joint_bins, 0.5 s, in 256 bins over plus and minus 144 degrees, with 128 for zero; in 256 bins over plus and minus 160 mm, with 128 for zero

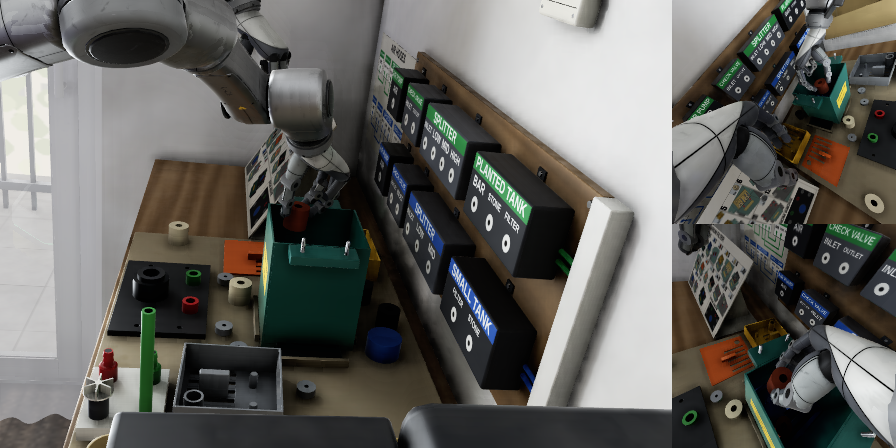R joints 114 44 -109 104 103 -28 50, 643 32 209, -26 18 -95, 81 57 -11, 30, tips 15 27 134, 25 72 135, 7 74 136, -11 46 60. L joints 61 73 -26 124 91 -87 29, 570 270 317, -7 5 -100, -82 56 9, 42, tips 14 -22 134, 26 -80 135, 7 -80 136, -11 -43 71. Torso joints 655. Base. Camera 516 -941 623, 18 90 -40, 98 -13 14

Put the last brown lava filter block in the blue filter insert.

125 124 121 128 114 136 139 35 128 128 128 128 128 128 128 128 128 128 128 128 128 128 128 128 128 128 128 104 128 128 128 128 128 128 128 128 128 128 128 128 128 128 128 128
